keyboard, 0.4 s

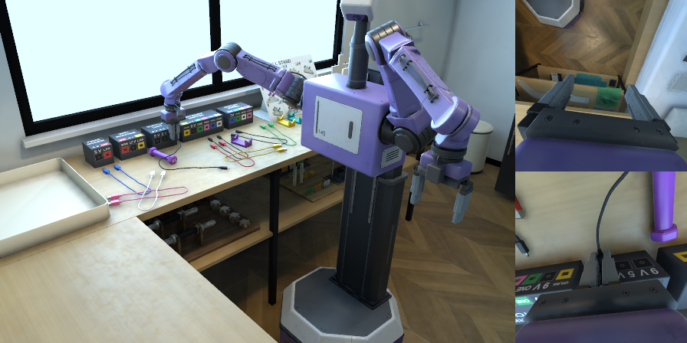R -361 745 1833, -2 100 3, -76 0 -65, 11. L 404 524 872, 0 100 0, 62 0 -78, 94. Base. Camera 801, 0 45 89, 100 0 0

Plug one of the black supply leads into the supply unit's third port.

R> s1 x11
